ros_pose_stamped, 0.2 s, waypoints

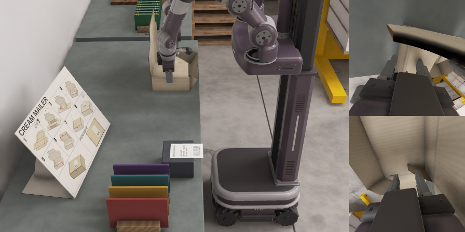R 430 -129 82, 3 0 -100, 100 -1 3, 44. L 430 92 94, -1 -34 -94, -1 -94 34, 55. Base. Camera 357 1808 1103, 3 -81 -58, -100 -1 -3
right_pose: {position: {x: 0.4303, y: -0.1291, z: 0.0817}, orientation: {x: 0.710, y: 0.704, z: 0.008, w: 0.010}}
right_gripper: {position: 0.0438}
left_pose: {position: {x: 0.4298, y: 0.0924, z: 0.0937}, orientation: {x: 0.985, y: -0.008, z: -0.005, w: 0.174}}
left_gripper: {position: 0.0551}
base: {forward: 0.0000, left: 0.0000, turn_left: 0.000}

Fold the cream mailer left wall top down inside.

right_pose: {position: {x: 0.4277, y: -0.1288, z: 0.1038}, orientation: {x: 0.717, y: 0.698, z: -0.001, w: 0.000}}
right_gripper: {position: 0.0528}
left_pose: {position: {x: 0.4300, y: 0.0932, z: 0.0900}, orientation: {x: 0.986, y: -0.007, z: -0.003, w: 0.168}}
left_gripper: {position: 0.0546}
